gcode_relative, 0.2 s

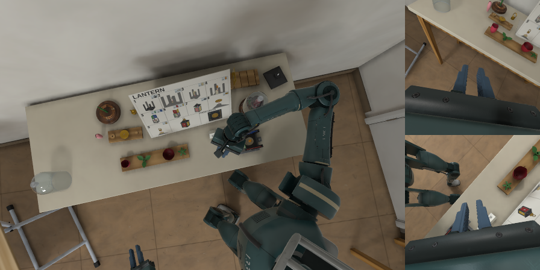R 352 -180 1016, -5 44 -90, 99 16 2, 17. L 428 333 948, 69 -33 -64, -41 -91 2, 19. Base. Camera 397 -114 1922, 6 -9 -99, -84 -55 0

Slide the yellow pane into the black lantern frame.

T1 G91 G1 X15.3 Y-46.6 Z7.6 A-2.2 B-0.9 C3.4 S16.8
